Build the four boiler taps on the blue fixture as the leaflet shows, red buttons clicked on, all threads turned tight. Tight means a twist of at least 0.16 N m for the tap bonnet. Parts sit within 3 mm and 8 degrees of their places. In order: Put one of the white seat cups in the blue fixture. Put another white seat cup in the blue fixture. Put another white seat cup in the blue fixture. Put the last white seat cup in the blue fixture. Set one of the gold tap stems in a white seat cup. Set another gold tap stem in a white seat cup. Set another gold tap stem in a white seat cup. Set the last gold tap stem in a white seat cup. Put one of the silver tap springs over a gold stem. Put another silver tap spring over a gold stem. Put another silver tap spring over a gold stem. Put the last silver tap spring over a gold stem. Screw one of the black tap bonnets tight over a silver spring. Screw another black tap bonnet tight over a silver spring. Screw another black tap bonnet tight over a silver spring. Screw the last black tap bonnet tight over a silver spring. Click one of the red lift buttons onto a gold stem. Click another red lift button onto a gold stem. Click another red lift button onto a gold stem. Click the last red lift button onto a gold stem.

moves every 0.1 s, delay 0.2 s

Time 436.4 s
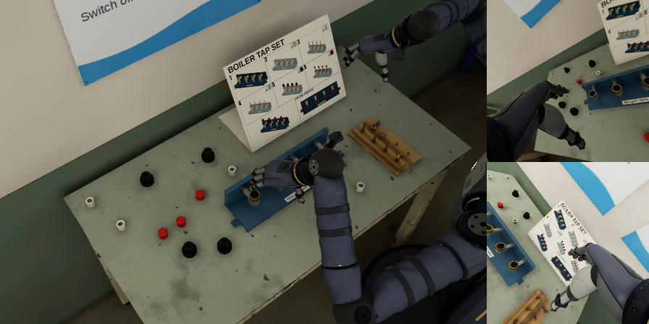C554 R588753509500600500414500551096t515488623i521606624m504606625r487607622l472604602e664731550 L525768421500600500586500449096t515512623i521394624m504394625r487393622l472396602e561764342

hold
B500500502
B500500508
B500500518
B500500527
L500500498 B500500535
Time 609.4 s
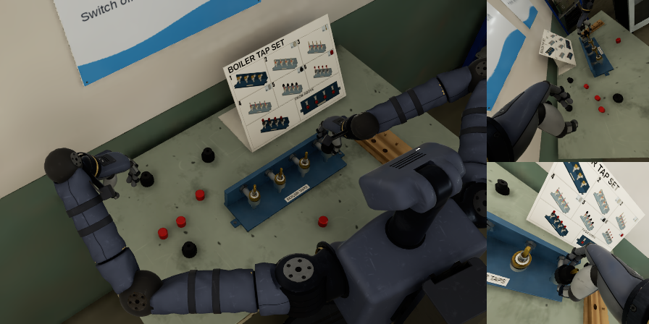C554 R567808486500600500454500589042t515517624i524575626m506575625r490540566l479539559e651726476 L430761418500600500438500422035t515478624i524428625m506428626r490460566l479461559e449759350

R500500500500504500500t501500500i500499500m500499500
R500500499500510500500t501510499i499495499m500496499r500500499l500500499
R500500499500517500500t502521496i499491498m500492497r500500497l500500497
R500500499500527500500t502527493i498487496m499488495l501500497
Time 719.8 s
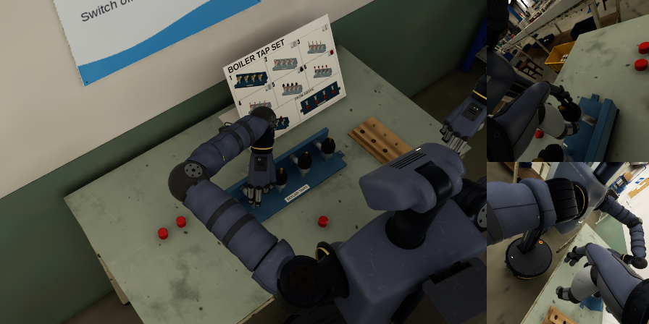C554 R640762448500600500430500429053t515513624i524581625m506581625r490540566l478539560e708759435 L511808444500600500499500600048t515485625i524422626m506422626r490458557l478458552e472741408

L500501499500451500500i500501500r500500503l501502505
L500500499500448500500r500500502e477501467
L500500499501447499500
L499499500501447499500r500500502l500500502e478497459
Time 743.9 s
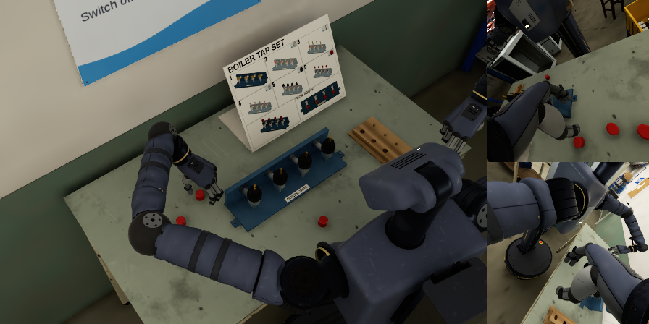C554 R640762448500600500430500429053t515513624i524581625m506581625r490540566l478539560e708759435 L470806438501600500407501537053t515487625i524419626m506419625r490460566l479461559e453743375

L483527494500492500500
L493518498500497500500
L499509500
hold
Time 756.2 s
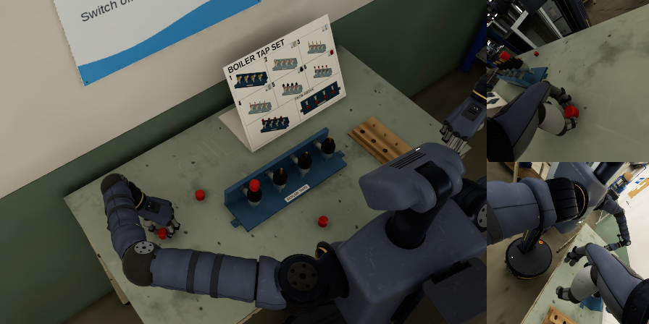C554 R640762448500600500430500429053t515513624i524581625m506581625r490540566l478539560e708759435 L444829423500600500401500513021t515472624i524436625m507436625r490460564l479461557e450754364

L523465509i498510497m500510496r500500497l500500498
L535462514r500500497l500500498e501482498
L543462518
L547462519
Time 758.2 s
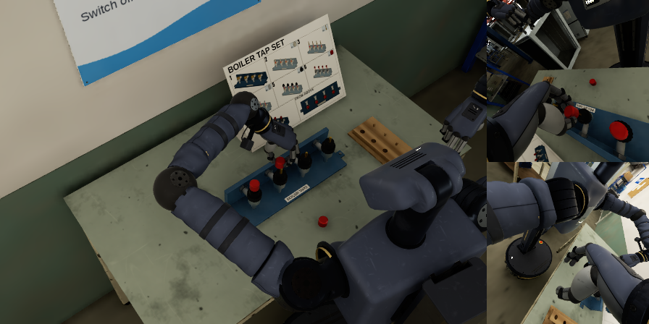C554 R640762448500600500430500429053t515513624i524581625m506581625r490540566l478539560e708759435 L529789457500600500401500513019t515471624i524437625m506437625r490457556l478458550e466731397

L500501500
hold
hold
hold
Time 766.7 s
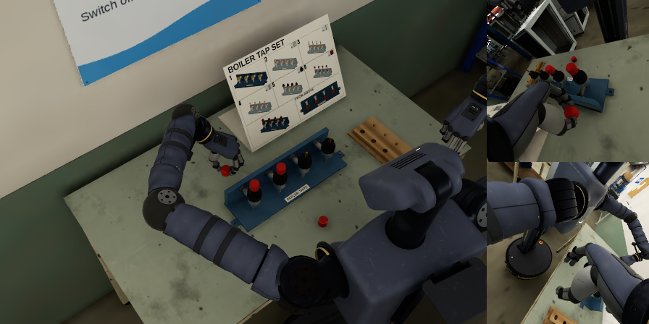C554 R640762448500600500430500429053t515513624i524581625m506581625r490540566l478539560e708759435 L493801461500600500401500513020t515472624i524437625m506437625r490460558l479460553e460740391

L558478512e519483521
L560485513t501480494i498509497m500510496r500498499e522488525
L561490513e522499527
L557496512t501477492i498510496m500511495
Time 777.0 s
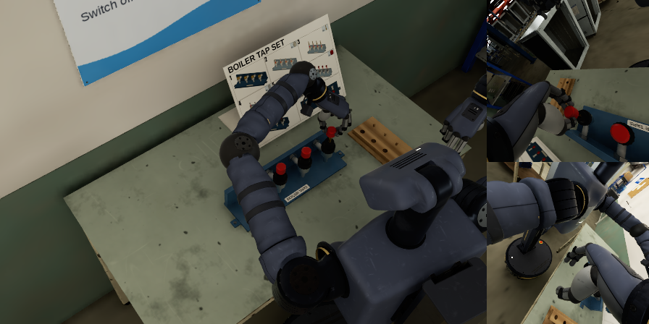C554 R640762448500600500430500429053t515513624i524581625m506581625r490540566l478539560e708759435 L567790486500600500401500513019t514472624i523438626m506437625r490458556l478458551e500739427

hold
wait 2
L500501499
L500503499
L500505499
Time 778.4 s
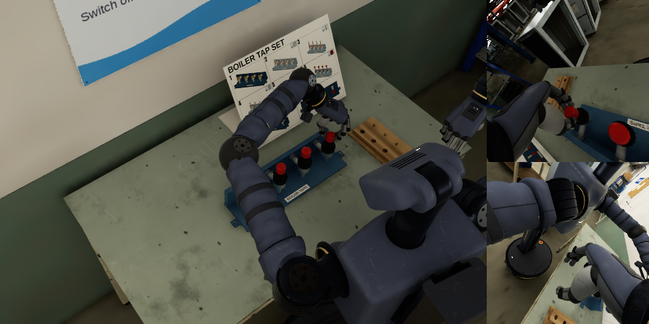C554 R640762448500600500430500429053t515513624i524581625m506581625r490540566l478539560e708759435 L568796486500600500401500513019t514472624i523438626m506437625r490458556l478458551e499743428

L499506500
L499506500
hold
L499503500
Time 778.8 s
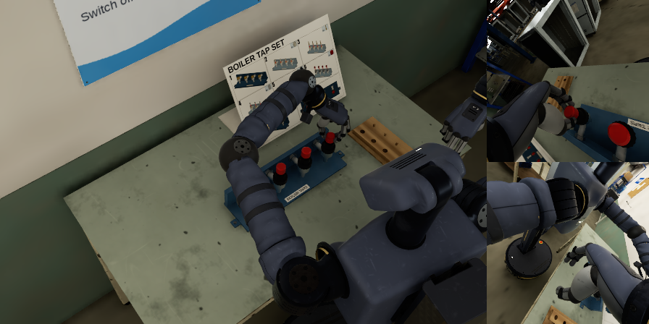C554 R640762448500600500430500429053t515513624i524581625m506581625r490540566l478539560e708759435 L568796486500600500401500512019t514472624i525438625m506437625r490457556l478458551e499743428

L499500500
L499498500e502495501
L499496500
L500496499
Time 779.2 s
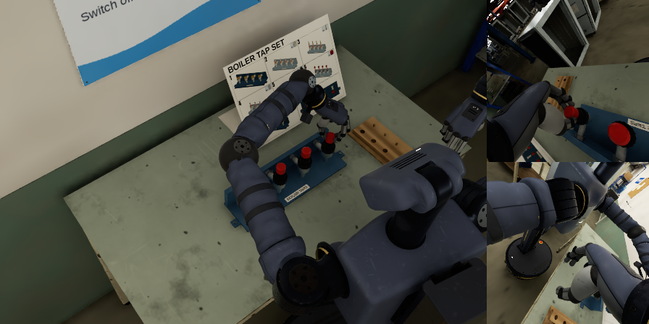C554 R640762448500600500430500429053t515513624i524581625m506581625r490540566l478539560e708759435 L568796486500600500401500512019t514472624i525438625m506437625r490457556l478458551e499744428

L500496499
Lt506472489i496517493
hold
Lt504479493i497514495m500508497
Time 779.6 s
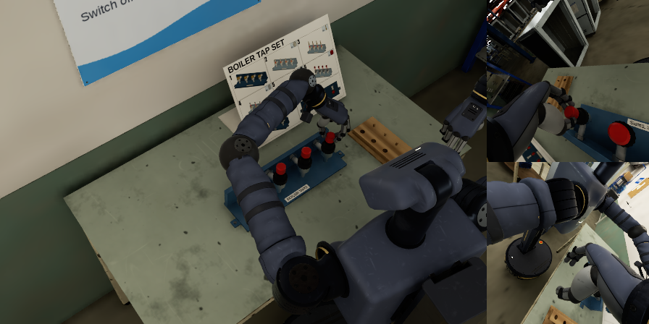C554 R640762448500600500430500429053t515513624i524581625m506581625r490540566l478539560e708759435 L568796486500600500401500513019t514472624i525438626m506437625r490457556l478458551e500742428

L500498499t501493499i500505499m500503499
Lt500501500i501500500m500499500
L500499499t500502500i501498500m500498500
Lt500502500i500497500m500497500
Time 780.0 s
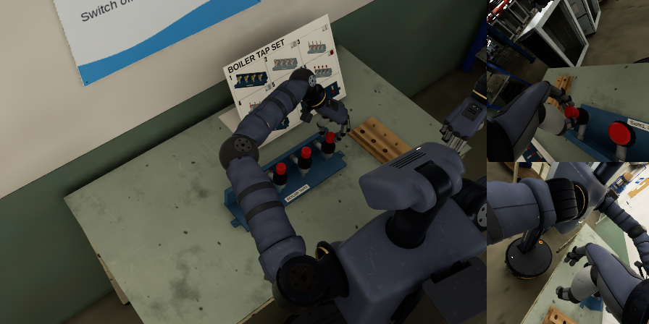C554 R640762448500600500430500429053t515513624i524581625m506581625r490540566l478539560e708759435 L568796486500600500401500513020t514472624i524437626m506436625r490457556l478458551e500742428

Lt500503500i500496500m500496500
L499501500t500510500i499487500m500489500r500501502l500501501
Lt501517500i499481500m500481500r500502506l501502505
L500499500t501521500i499477500m500478500r500501504l500501504
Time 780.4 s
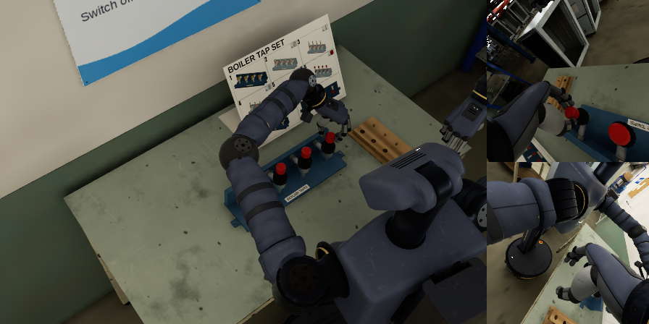C554 R640762448500600500430500429053t515513624i524581625m506581625r490540566l478539560e708759435 L568796486500600500401500512026t514475625i525434626m506433625r490457556l478458551e500742428

L500492500r500501503l500501503
L500483499r500502503l500500502
L501475497r500502504
L504469495e502482497
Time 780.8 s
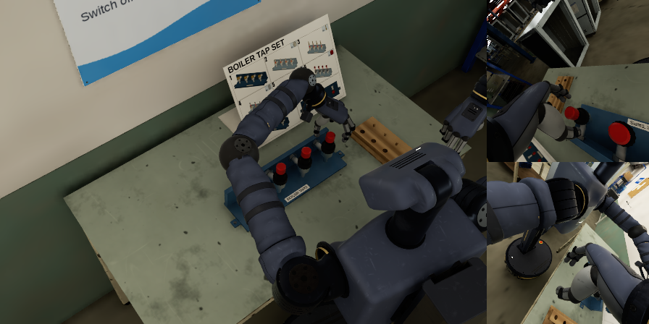C554 R640762448500600500430500429053t515513624i524581625m506581625r490540566l478539560e708759435 L567794486500600500401500512069t515495625i524411626m506411626r490459561l478460555e500742428

L510465487l500500502e501478496
L517464478r500499501e499474493
L519466474r500499501
L518471475r500499501l501500501
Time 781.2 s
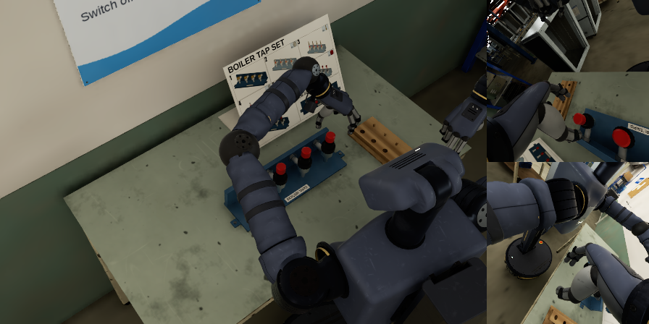C554 R640762448500600500430500429053t515513624i524581625m506581625r490540566l478539560e708759435 L569782483500600500401500513074t515498625i524409626m506409626r490461565l478460557e500735426

L514480481
L510487488
L505494494l500501501
L501498498
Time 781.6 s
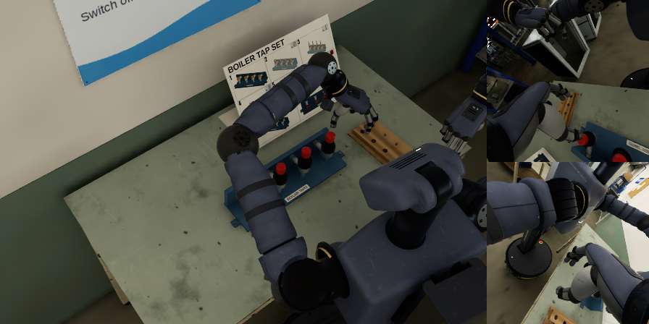C554 R640762448500600500430500429053t515513624i524581625m506581625r490540566l478539560e708759435 L577770473500600500401500513074t515498625i524409626m506409626r490460566l479460559e499726423

hold
hold
hold
hold
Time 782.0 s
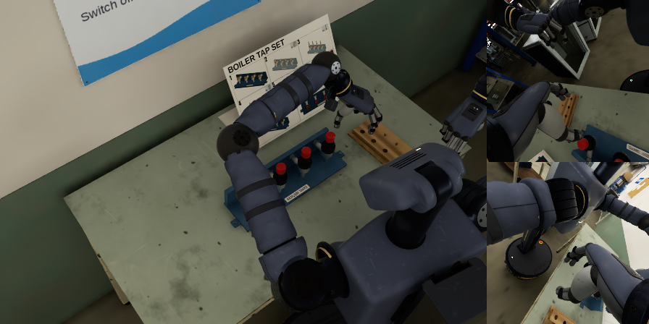C554 R640762448500600500430500429053t515513624i524581625m506581625r490540566l478539560e708759435 L578768471500600500401500513074t515498625i524409626m506409626r490460566l479461560e499725422

hold
hold
hold
hold
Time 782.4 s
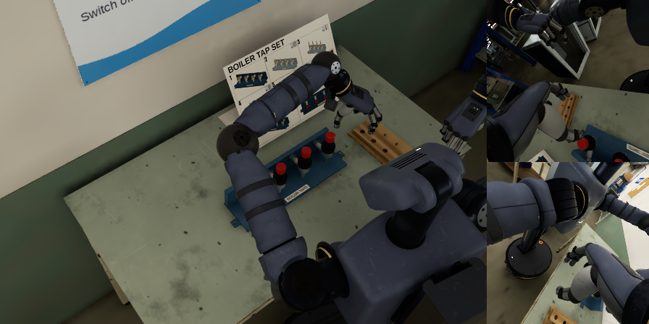C554 R640762448500600500430500429053t515513624i524581625m506581625r490540566l478539560e708759435 L578768472500600500401500513074t515498625i524409626m506409626r490460566l479461560e499725422

hold
hold
hold
hold
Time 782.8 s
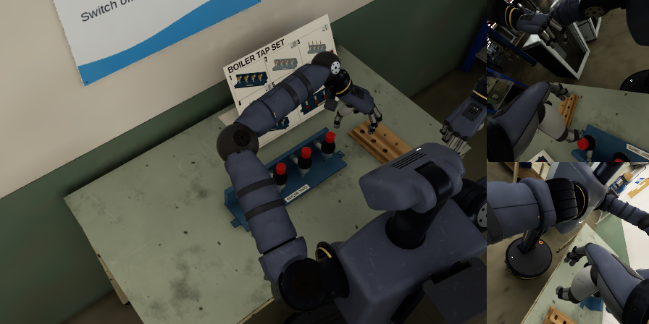C554 R640762448500600500430500429053t515513624i524581625m506581625r490540566l478539560e708759435 L578768472500600500401500513074t515498625i524409626m506409626r490460566l479461560e499725422

done
